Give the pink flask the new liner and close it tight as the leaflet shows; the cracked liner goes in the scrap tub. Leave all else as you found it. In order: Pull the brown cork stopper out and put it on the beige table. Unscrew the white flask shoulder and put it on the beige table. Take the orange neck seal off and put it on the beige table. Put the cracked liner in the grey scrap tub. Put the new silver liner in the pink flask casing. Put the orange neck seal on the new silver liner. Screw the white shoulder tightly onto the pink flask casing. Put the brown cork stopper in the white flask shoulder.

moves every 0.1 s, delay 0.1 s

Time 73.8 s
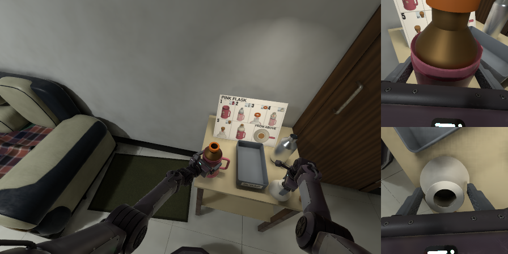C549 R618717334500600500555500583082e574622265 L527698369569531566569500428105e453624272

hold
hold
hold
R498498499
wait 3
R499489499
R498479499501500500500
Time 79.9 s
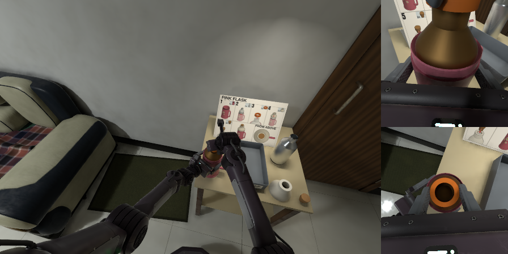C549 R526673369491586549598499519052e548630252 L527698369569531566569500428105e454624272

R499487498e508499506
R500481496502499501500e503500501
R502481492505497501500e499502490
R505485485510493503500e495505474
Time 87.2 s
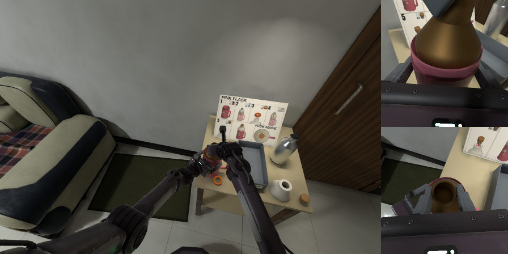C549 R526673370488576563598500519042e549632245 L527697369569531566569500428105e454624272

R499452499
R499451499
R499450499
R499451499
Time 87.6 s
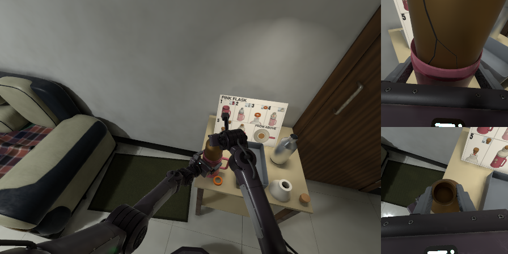C549 R526653370488577563598500519042e549631248 L527697369569531566569500428105e454624272

R499451499
R500451499
R500454499
R501458499501501500500
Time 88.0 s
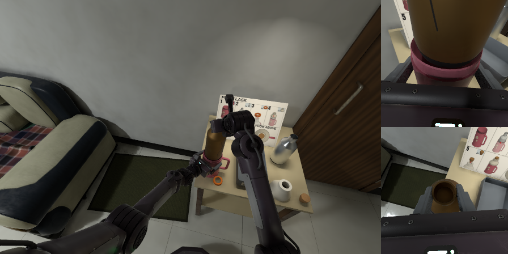C549 R526630370488577563598500519042e546629256 L527698369569531566569500428105e454624272

R508467497501502500500
R517477496501504500500
R529488493501506500500
R540495491501509500500
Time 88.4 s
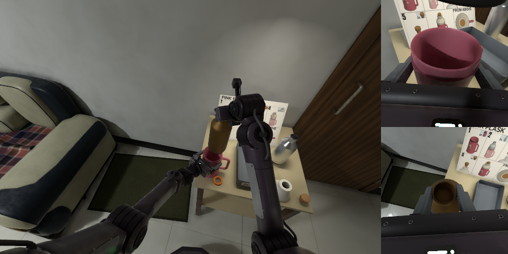C549 R532617369491577564599500514042e548628259 L527698369569531566569500428105e454624272

R547500490500510500500
R550504489500511500500
R549511490500511500500
R546518490500510500500
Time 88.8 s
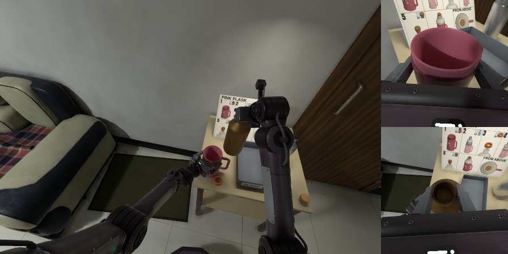C549 R553619365501576564600500499042e552630254 L527698369569531566569500428105e454624272

R540527491500509500500
R535534492500508500500
R531539492500507500500
R527541493500507500500
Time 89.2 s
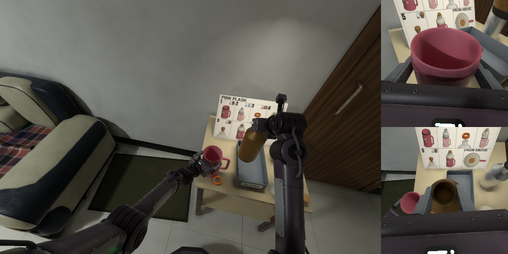C548 R571633361509576564599500486042e552632245 L527698369569531566569500428105e454624272

R524541493500506500500
R522537494499505500500
R517529495499504500500
R511519496500503500500
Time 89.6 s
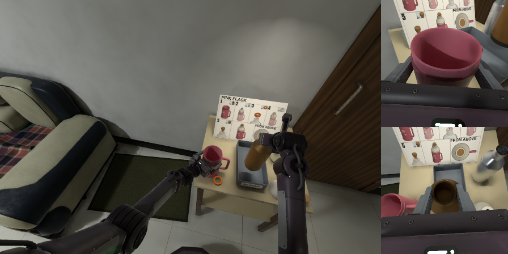C548 R582651359515577563597500477042e551633240 L527698369569531566569500428105e453624272

R504508497500502500500
R500500498
hold
hold
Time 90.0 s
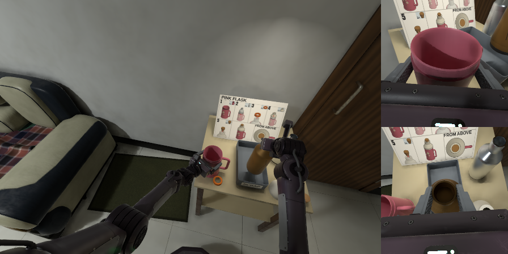C548 R584655359516577562597500475042e551633239 L527698369569531566569500428105e453624272

hold
hold
R498497499
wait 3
R498506498
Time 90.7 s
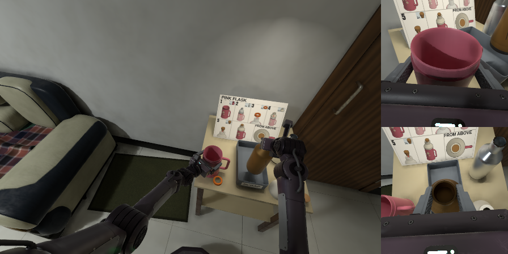C548 R584655359516577562597500475042e552633239 L527698369569531566569500428105e454624272

R498515498
R499524498
R499529498
R499531498
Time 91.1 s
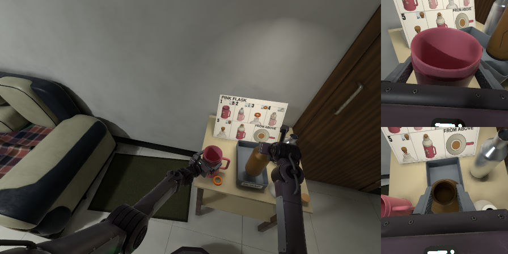C548 R584663359516576562597500475042e551633238 L527698369569531566569500428105e454624272

R499528498
R499521498
R498514498500500500520
R498506499
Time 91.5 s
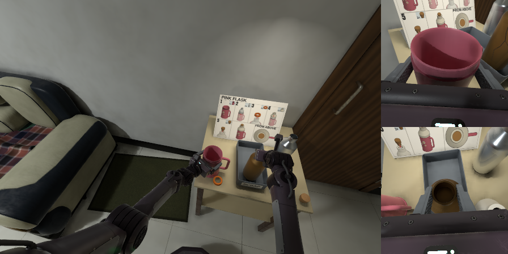C548 R584676359516576562597500475042e551633236 L527698369569531566569500428105e453624272

R499502499
hold
hold
hold
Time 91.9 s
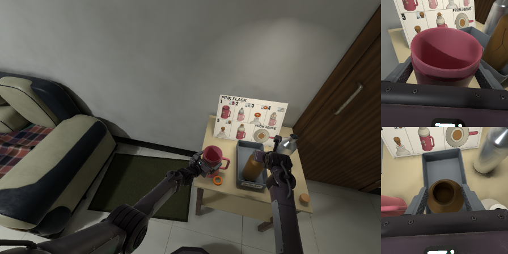C548 R584677359516576562597500475062e551633237 L527698369569531566569500428105e454624273

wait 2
R497491492
R497483486501500500500
R502478486505501499500
R510478491509503497500e494499487
